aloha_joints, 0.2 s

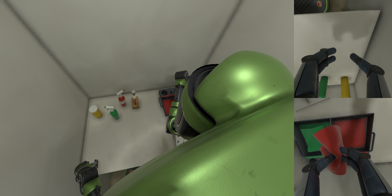R joints 52 9 99 -36 -90 -119, 318 -622 1011, 1 1 -100, 47 88 1, 3, tips 0 -22 143, 12 -1 144, -12 -2 144. L joints 0 -33 112 -39 -44 -100, 348 253 892, 30 -11 -95, 58 81 10, 34, tips 0 26 146, 12 -25 146, -12 -25 147. Torso joints 789. Base. Head -38 57. Camera 86 -44 1781, 42 -33 -84, -62 -78 0
[-0.003, -0.574, 1.963, -0.681, -0.772, -1.744, 0.27, 0.000, 0.026, 0.146, 0.012, -0.025, 0.146, -0.012, -0.025, 0.147, 0.900, 0.157, 1.726, -0.624, -1.566, -2.076, 0.02, 0.000, -0.022, 0.143, 0.012, -0.001, 0.144, -0.012, -0.002, 0.144, 0.789, 0.000, 0.000, 0.000, -0.669, 1.001]

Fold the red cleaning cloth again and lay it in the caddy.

[-0.004, -0.574, 1.963, -0.681, -0.773, -1.743, 0.27, 0.000, 0.027, 0.145, 0.012, -0.025, 0.147, -0.012, -0.025, 0.146, 0.900, 0.156, 1.727, -0.625, -1.563, -2.079, 0.00, 0.000, 0.007, 0.130, 0.012, -0.021, 0.132, -0.012, -0.022, 0.131, 0.789, 0.000, 0.000, 0.000, -0.669, 1.001]
